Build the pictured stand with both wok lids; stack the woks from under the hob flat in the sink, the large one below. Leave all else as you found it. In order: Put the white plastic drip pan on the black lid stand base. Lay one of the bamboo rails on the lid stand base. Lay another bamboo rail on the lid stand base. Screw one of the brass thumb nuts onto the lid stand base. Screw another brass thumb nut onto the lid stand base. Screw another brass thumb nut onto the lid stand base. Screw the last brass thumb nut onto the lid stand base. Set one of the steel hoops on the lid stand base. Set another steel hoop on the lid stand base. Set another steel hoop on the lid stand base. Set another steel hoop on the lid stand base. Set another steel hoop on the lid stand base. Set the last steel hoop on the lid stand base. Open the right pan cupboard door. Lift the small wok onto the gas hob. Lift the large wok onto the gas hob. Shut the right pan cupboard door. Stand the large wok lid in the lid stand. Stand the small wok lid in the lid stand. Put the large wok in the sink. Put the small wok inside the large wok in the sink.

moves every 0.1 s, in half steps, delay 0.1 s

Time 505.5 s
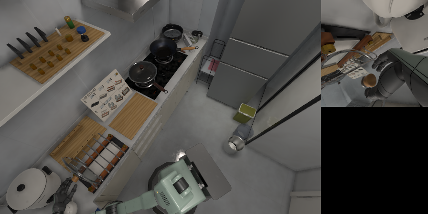C560 R346781262547482586425544550066t519513649i531598650m508599650r486548579e419792222

hold
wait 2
R500502500
hold
hold
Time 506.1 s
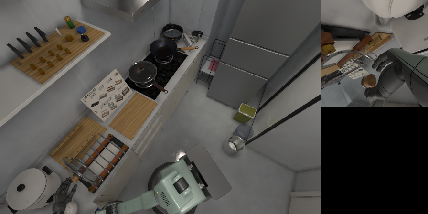C560 R346782262547482586425544550066t519513649i531598650m508599650r486548579e419792222

hold
R494484495497492506500
R488468492494484513500
R490454488490478517500
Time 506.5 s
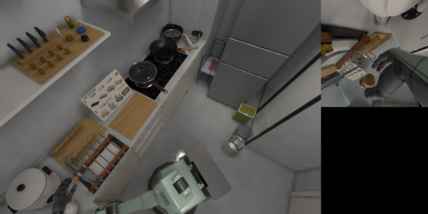C560 R344780262544485589422542546066t519513649i531598650m508599650r486548579e420792222

R495444485490478517500
R509440484491482513500
R525440485493488507500
R542438487496494504500
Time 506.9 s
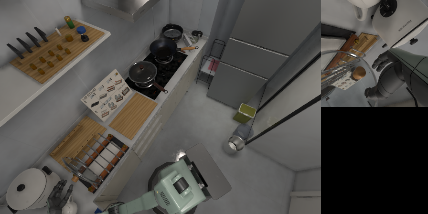C560 R344768259531496595412536530066t519513649i531598650m508599650r486548579e422796220

R555436487496496502500
R565432488496498502500
R573430488496500499500
R576428488497500497500
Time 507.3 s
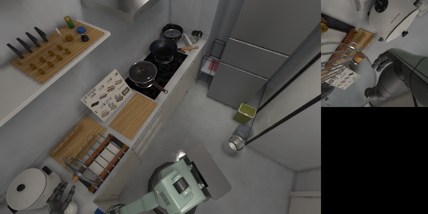C560 R357754256527501596410535525066t519513649i531598650m508599650r486548579e424797217

R577428489496500499500
R577428489496500499500
R579428491497500497500
R580428489497498497500
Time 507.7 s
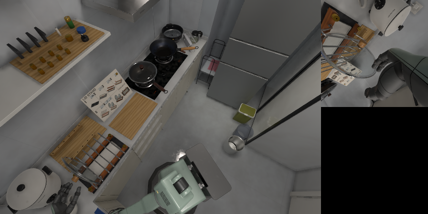C560 R374738254525504597410537522066t519513649i531598650m508599650r486548579e425794212

R580430489496498499500
R580428489496498499500
R577430489497498497500
R570438491497498497500
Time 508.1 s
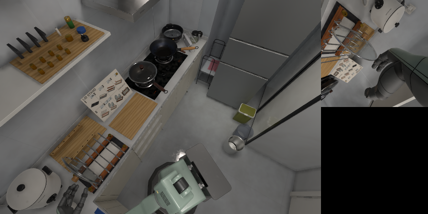C560 R391723252522507597410539517066t519513649i531598650m508599650r486548579e424786204

R558448493499498499500
R532470497
R510490498
hold
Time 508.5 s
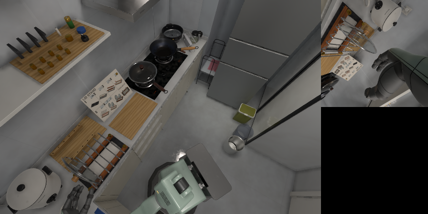C560 R402714251520508598409540515066t519513649i531598650m508599650r486548579e425778197

hold
hold
B497500498
B490500494
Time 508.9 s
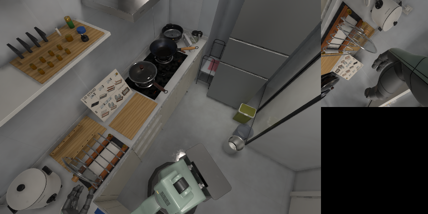C560 R401714251520508598410540516066t519513649i531598650m508599650r486548579e425778197

B483500489
B477500485
R503498503 B471501481
B464501477
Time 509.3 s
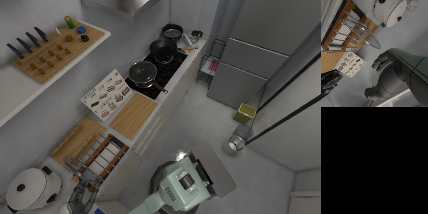C560 R408714259524508597410540519066t519513649i531598650m508599650r486548579e429778203

B459501474
R503498503 B454501471
B449501467
R501500501 B445502464
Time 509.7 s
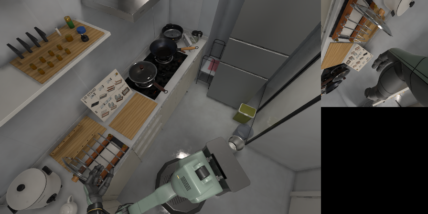C560 R426714278533508594412540527066t519513649i531598650m508599650r486548579e440778219

B442502461
B440502461
B438502460
B437503458
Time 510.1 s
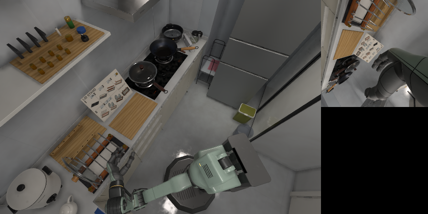C560 R452714300544508590416540537066t519513649i531598650m508599650r486548579e459778239

B437503458
B437503460
B438502461
B439502462
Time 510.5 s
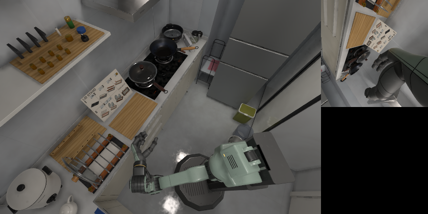C560 R484714321555508583422540548066t519513649i531598650m508599650r486548579e483778260

B442502462
B446502463
B450502467
B454502471
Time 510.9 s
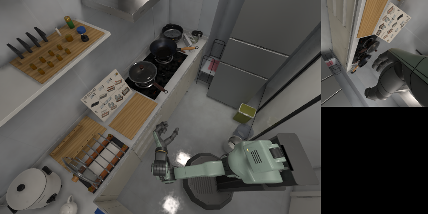C560 R514714336564508576428540557066t519513649i531598650m508599650r486548579e507778275

B459501474
B464501478
B470501481
B476501484
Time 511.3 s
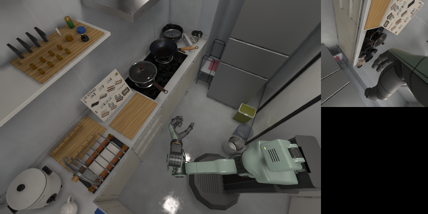C560 R536714344570508571432540562066t519513649i531598650m508599650r486548579e525778285

R497500497 B483501489
B490501494
B497501497
B505501494
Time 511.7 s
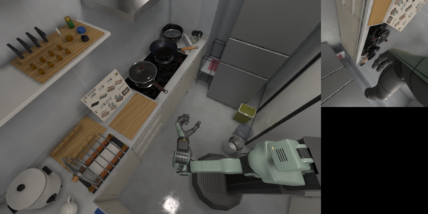C560 R544714346572508569434540564066t519513649i531598650m508599650r486548579e533778288

B513500485
B521500475
R497502506 B529500467
B536499459
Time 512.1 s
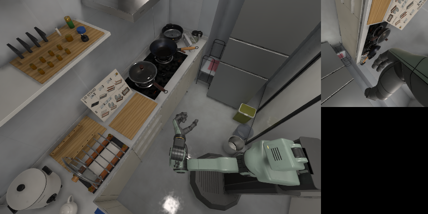C560 R540714350574508567436540566066t519513649i531598650m508599650r486548579e528778291

B542498451
B548498447
B553497444
B557496440
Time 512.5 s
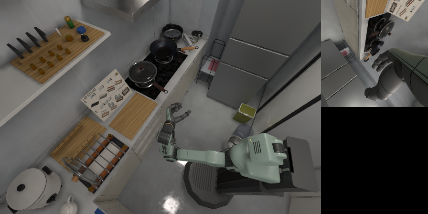C560 R531714368583508556446540574066t519513649i531598650m508599650r486548579e512778310

B560496438
B562496438
R501500501 B562496437
B561495438
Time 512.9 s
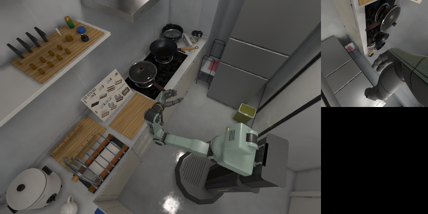C560 R523714394592508539461540583066t519513649i531598650m508599650r486548579e494778340

B560496440
R501500501499500501500 B557496445
B552496449
B548497454
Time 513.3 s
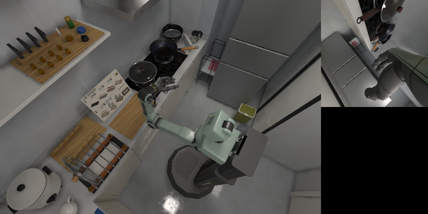C560 R519714420597508521477540589066t519513649i531598650m508599650r486548579e481777373

B542497462
B536498467
B528498474
B520498482
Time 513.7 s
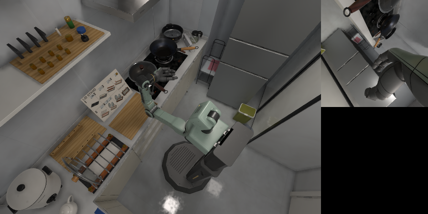C560 R520714438599508510488540591066t519513649i531598650m508599650r486548579e476777398

R501498496 B512499489
hold
hold
hold
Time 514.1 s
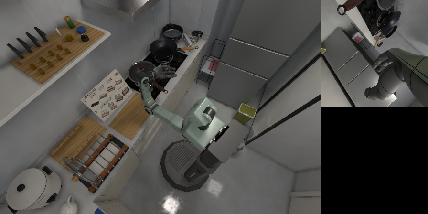C560 R519714442599508507490540591066t519513649i531598650m508599650r486548579e474777405

hold
hold
hold
hold
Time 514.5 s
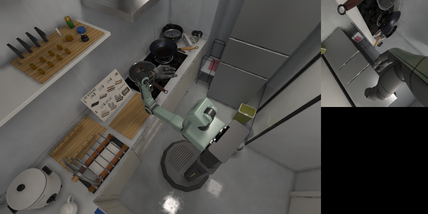C560 R520714442599508507490540591066t519513649i531598650m508599650r486548579e474777405

R497502503501500501500 B500500500
R481510521505498507500
R462520544509494514500
R448528561515492519500
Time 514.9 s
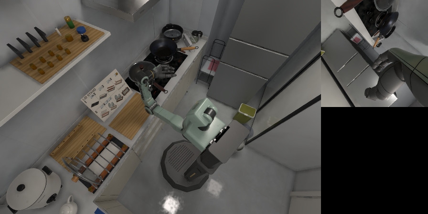C560 R517716445599512508488537592066t519513649i531598650m508599650r486548579e474777405

R441532568517492523500
R438534571515490525500
R438534571514490526500
R438534571514490529500
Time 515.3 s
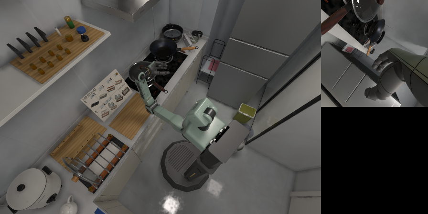C560 R504723460595527516477524594066t519513649i531598650m508599650r486548579e476778406

R440534572511490532500
R440534572509490532500
R440534572504490534500
R440534569503488535500
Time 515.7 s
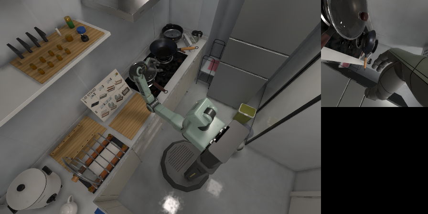C560 R489732476585546524468511594066t519513649i531598650m508599650r486548579e478776409

R444530565499488537500
R448530561495490536500
R452528559492490536500
R455526556492490536500
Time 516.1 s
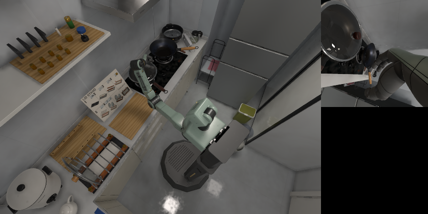C560 R476740491569567527460504592066t519513649i531598650m508599650r486548579e481770414

R459524552489490536500
R458524549488488535500
R460524547488490535500
R463524547486490536500
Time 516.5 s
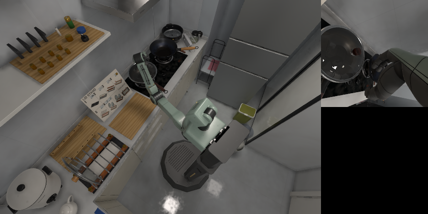C560 R466746502549584524453502588066t519513649i531598650m508599650r486548579e486763421

R463524547486490536500
R464526546488490535500
R465526544488490535500
R467528543488490535500
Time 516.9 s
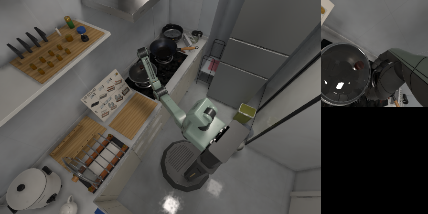C560 R457752511525595516447500585066t519513649i531598650m508599650r486548579e493758426

R468530541486492533500
R473532535486492530500
R477528528490494526500
R488516516495498517500
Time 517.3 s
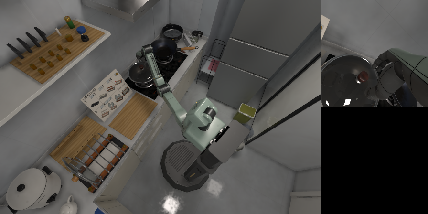C560 R449759519503600506443497582066t519513649i531598650m508599650r486548579e500753431

hold
hold
hold
R492524500497498497500
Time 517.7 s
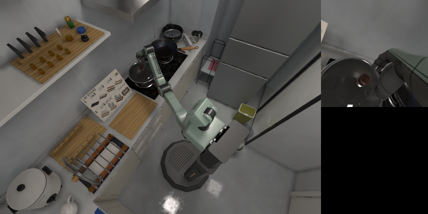C560 R448760520498600504443495582066t519513649i531598650m508599650r486548579e502753432

R484548499494498495500
R484554499496500496500
R489548501496500499500
R494542500
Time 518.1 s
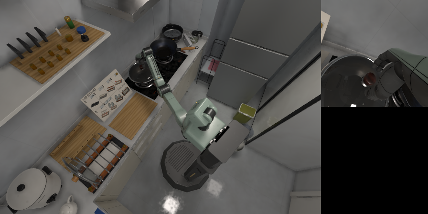C560 R445770520500600501442499581066t519513649i531598650m508599650r486548579e501755431

R499532499
R500518500
R500506500
hold
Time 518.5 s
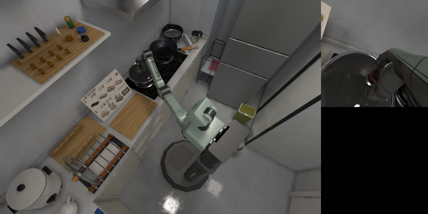C560 R445776520500600500442500581066t519513649i531598650m508599650r486548579e501759431

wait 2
Rt500502500i500498500m500498500
Rt500505500i500495500m500495500
Rm500495500
Rt500505500i500495500m500495500
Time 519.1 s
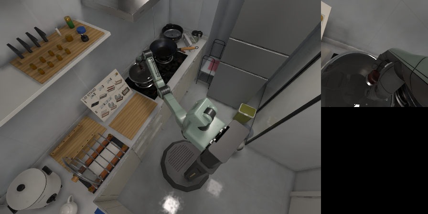C560 R445776520500600500442500581063t519515649i531597650m508597650r486548579e501759431

Rt500504500i500495500m500495500
Rt500504500i500495500m500495500
Rt500504500i500495500m500495500
Rt500504500i500495500m500495500
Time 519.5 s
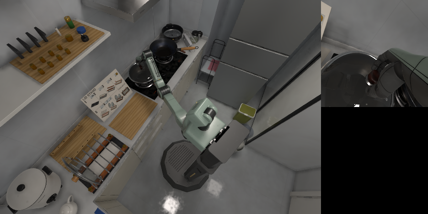C560 R445776520500600500442500581051t519521649i531590650m508590650r486548579e501759431

Rt500504500i500495500m500495500
Rt500504500i500495500m500495500
Rt500504500i500495500m500495500
Rt500504500i500495500m500495500
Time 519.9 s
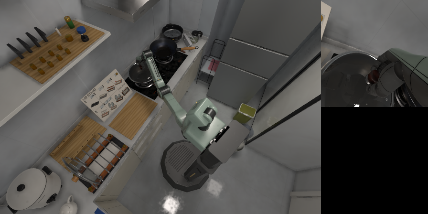C560 R445776520500600500442500581040t519525649i531584650m508584650r486548579e501759431

Rt500504500i500495500m500495500
Rt500505500i500495500m500498500
Rt500505500i500495500m500501500
Rt500506499i500497499m500497499
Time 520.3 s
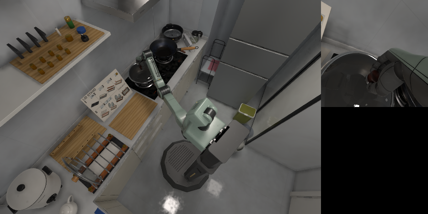C560 R445776520500600500442500581031t520529649i531578650m508579650r486548579e501759431

Rt501518495i499492497m500490496r500501497
Rt502525492i498488496m500486495r500500496
Rm500488496
Rt502524493i498487497m499487496r500500497
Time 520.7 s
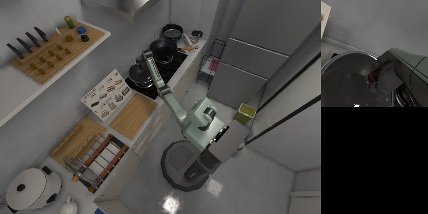C560 R445776520500600500442500581027t520531648i531577650m508578650r486549576e501759431

Rt502524493i498487496r500500497
Rt502525493m499487495r500500497
Rt503526492r500501497
Rr500501497
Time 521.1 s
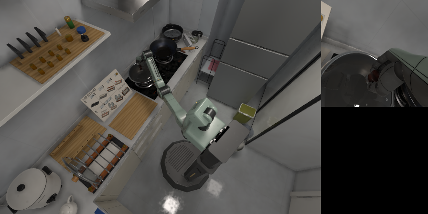C560 R445776520500600500442500581027t520531648i531577650m508578650r486549573e501760431

hold
Rr500501497
hold
R501496499
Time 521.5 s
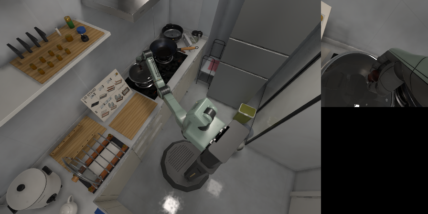C560 R445776520500600500442500581027t520531648i531577650m508578650r486550569e501759431

Rt502526492r500502499
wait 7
R499496499
hold
hold
R501494499
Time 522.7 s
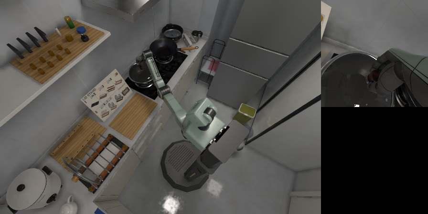C560 R445776520500600500442500581027t520531648i531577650m508578650r486552568e501760431

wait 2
R501484499
R501472499t502528491i498486496m500487495
R501456499t503531490i498485495m500485494
R500442497t503534488i497483494m500484493
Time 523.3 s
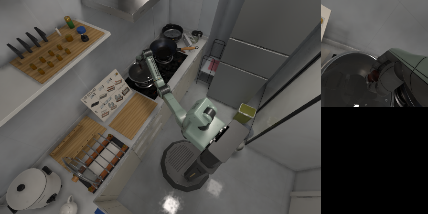C560 R445772520500600500442500581027t520531648i531577650m508578650r486552568e501758431

R500436497m499483493
R501440499t503535488
R501462499
hold
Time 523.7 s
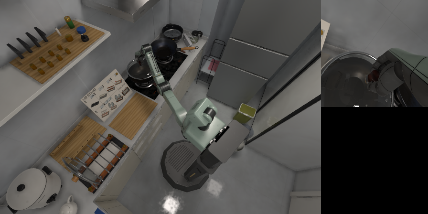C560 R445761520500600500442500581027t520532648i530577650m508578650r486552568e500747432

R500496500
hold
R500492494
R496484478495506509500
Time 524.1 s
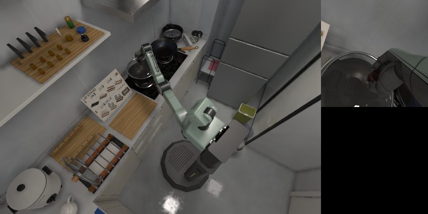C560 R445760520500600500442500581027t520532649i530577650m508578650r486552568e500746432

R492474458490510517500
R489468441484512523500
R485464430483514528500
R482464422482514529500
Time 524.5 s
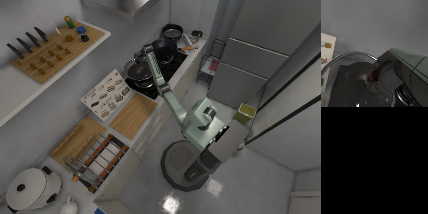C560 R442756510486599492448499586027t519532648i530577650m508578650r486552568e500753431

R479464416480512531500
R473466411480510531500
R469470407480506528500
R464474405480504528500
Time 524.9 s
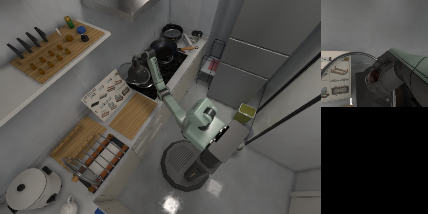C560 R436748491463591482456500590027t519532648i530577650m507578650r486552568e500764429

R464478405480502528500
R466486404479500529500
R467490402479498529500
R471494404477494531500
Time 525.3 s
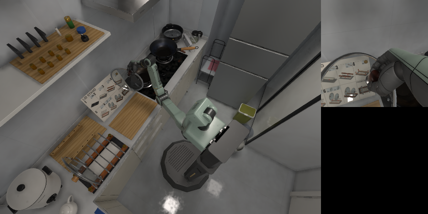C560 R427745470444578471458503591027t519532648i530577650m507578650r486552568e497775425

R474498404477492531500
R477502403477492531500
R477502403477490531500
R477504401477490531500
